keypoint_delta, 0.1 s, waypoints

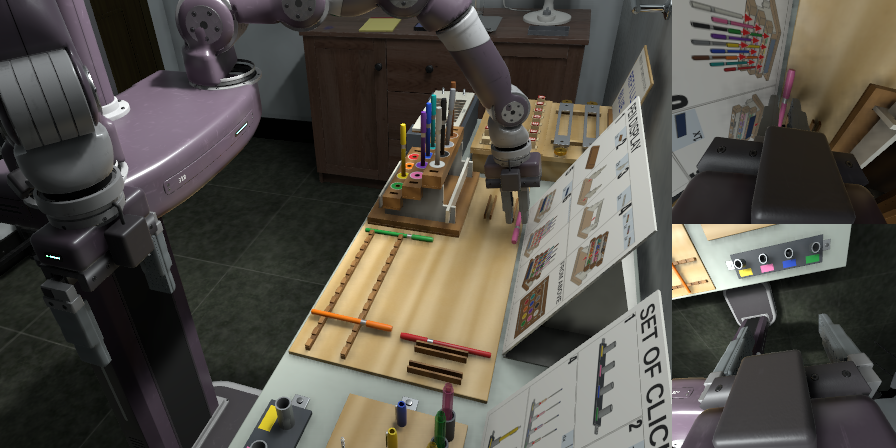R -234 365 402, 0 100 0, -35 0 -94, 94. L 305 612 891, 16 98 -8, -92 18 36, 18. Base. Camera 1459, -4 56 83, 100 8 0

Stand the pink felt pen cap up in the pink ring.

R501500500 L498504499502500499502499499 B500500500
